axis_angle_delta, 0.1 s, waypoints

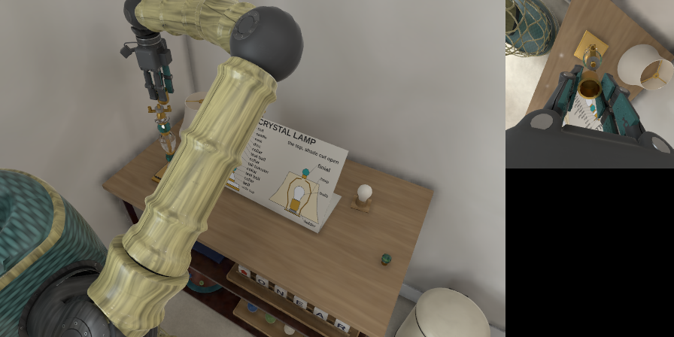R 632 182 373, 0 1 -100, 96 27 0, 33. Base. Camera 29 -544 943, 58 40 -71, 54 -84 -3

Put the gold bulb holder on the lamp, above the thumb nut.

position: -0.6 2.1 -0.3; rotation: -0.92 -0.33 0.20 0.2; gripper: 2.5
base: 0.0 0.0 0.0
